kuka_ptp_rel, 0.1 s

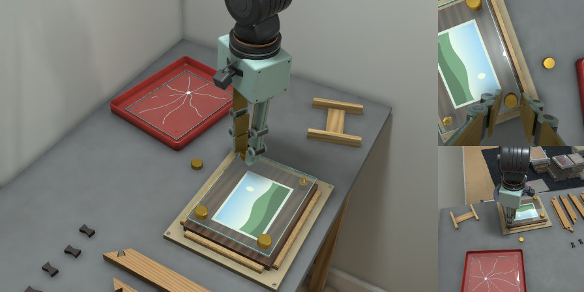R joints 16 46 102 0 32 102, 784 -221 76, 0 0 -100, 88 -47 0, 34. Torso joints 168. Camera 456 507 808, 35 -65 -68, -87 -49 2

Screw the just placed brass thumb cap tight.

PTP_REL {A1 0.01, A2 -0.04, A3 0.03, A4 0.02, A5 -0.04, A6 -8.57}
